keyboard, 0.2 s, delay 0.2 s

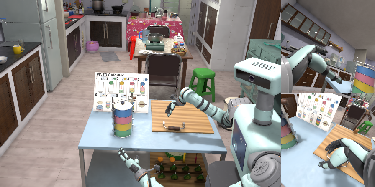R 197 818 1422, -47 86 -20, -5 20 98, 40, tips 13 13 105, 20 65 106, 6 66 106. L -35 840 1045, -20 0 98, 81 56 17, 81, tips 13 10 103, 18 -89 104, 3 -90 105. Base. Camera 988, 1 43 90, 100 -3 0

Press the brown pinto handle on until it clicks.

R> d14 f10 w13 i5 e1 l7 x1
